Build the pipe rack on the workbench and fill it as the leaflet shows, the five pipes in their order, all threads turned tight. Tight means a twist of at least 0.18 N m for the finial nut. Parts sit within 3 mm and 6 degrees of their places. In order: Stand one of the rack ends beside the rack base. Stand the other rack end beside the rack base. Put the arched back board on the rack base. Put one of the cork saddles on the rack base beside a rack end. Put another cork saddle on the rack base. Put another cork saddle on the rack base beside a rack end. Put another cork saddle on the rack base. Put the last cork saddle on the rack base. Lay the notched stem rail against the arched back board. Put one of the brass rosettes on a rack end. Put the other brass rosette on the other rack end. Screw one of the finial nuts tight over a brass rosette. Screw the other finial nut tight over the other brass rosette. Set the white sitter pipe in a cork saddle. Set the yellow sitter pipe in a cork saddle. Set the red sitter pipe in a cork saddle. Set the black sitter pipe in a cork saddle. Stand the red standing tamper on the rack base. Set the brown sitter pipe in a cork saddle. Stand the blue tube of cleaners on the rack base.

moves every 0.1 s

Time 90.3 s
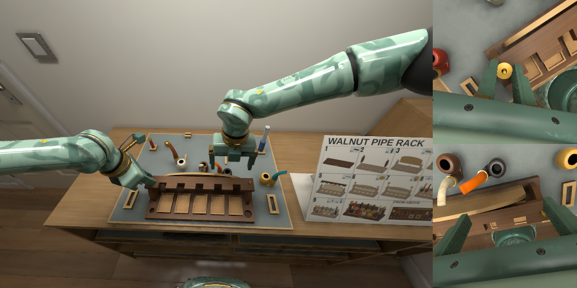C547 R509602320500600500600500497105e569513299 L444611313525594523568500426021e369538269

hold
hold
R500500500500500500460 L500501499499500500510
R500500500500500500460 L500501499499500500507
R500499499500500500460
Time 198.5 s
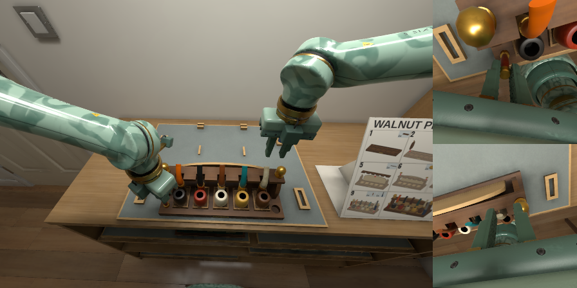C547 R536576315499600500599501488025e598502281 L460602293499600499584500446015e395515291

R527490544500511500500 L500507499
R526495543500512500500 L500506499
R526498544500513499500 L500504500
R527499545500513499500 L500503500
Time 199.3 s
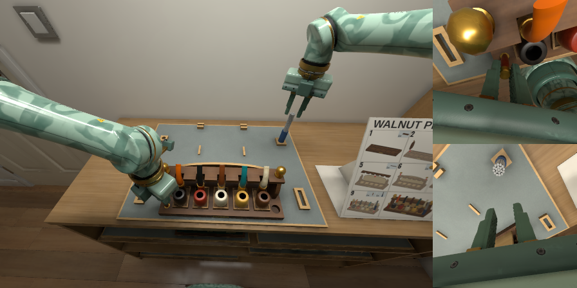C547 R558573352499600499589501455025e590509289 L460605293499600499584500446015e396517292

R517513529500507499500
R509512517
R504506507501501499500
R501502501
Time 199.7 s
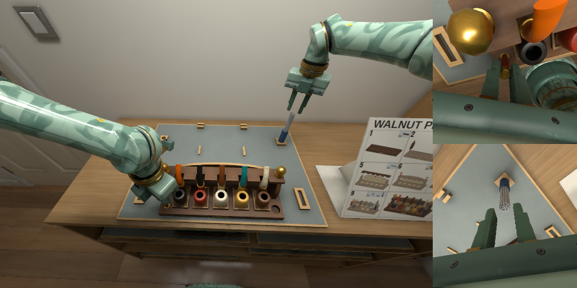C547 R564577363498600499585501447025e584515293 L460605293499600499584500446015e396517291

hold
hold
hold
R500499500500500500516 L499502499500500500511
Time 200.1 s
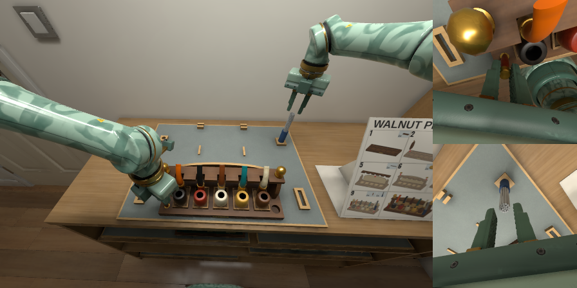C547 R565577363499600500585501447025e584515294 L460605293499600499584500446015e396517292

hold
hold
hold
R500501499 L500498499
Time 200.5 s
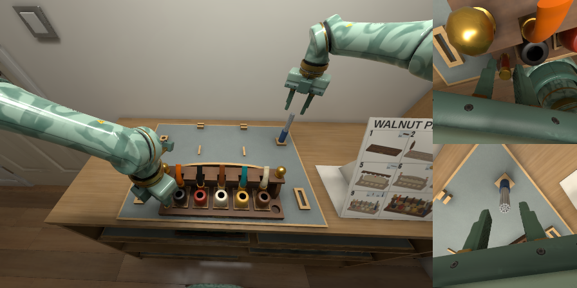C547 R565577363499600500585501447041e584515293 L460605293499600499584500446026e396517291

R500505499 L500492500
R500511500 L500486500
R500520501 L501481499
R500529500 L501480499
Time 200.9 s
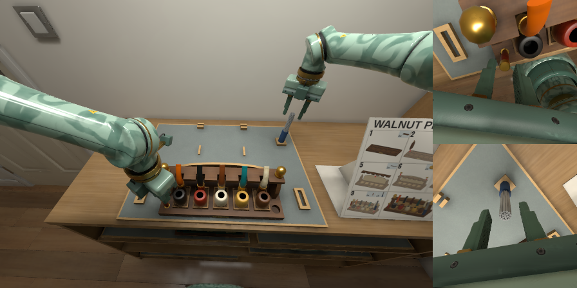C547 R565583363499600500585501447041e584518294 L460600293499600499584500446026e395514290

R500532499 L500487500
R500531499 L500495500
R499525500
R500517500
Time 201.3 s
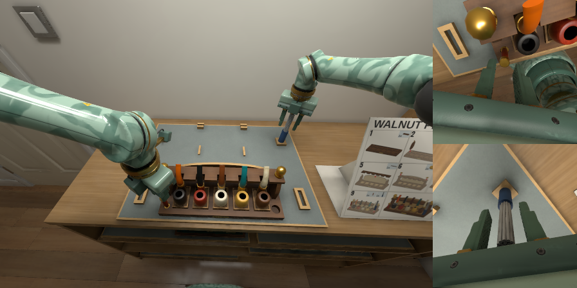C547 R564597364499600500585501447041e584525295 L460596293499600499584500446026e395511289

R500509499
hold
hold
hold
R500499500500500500494
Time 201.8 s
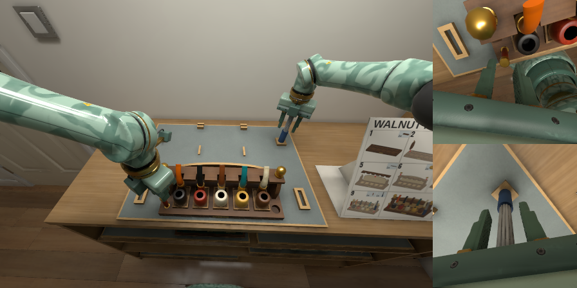C547 R564598363499600500585501447041e584527296 L460597293499600499584500446026e395511289

hold
R500499499500500500494
hold
R500499500500500500494
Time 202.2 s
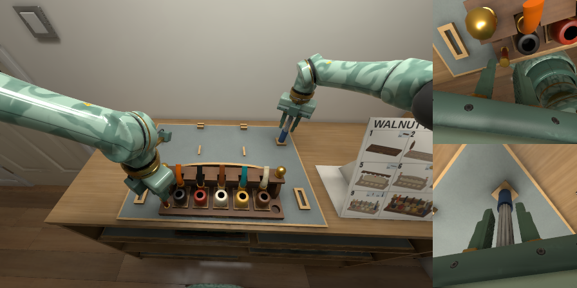C547 R565598363499600500585501447026e584527296 L460597293499600499584500446026e395511289

R500500500
R500500499500500500494
hold
R500499500501500500494
